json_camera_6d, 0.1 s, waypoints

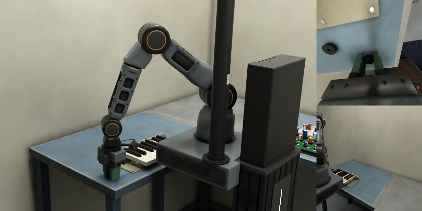R -169 251 1584, -2 95 30, 74 22 -63, 24. Base. Camera 735, 2 -95 -30
{"arm": {"position": [-0.169, 0.251, 1.584], "rotation": [0.668, -0.206, 0.715, 0.744, 0.216, -0.632], "gripper": 0.024}, "base": [0.000, 0.000, 0.000]}

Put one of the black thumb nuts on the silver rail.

{"arm": {"position": [-0.170, 0.210, 1.584], "rotation": [0.545, -0.244, 0.802, 0.838, 0.186, -0.512], "gripper": 0.000}, "base": [0.000, 0.000, 0.000]}
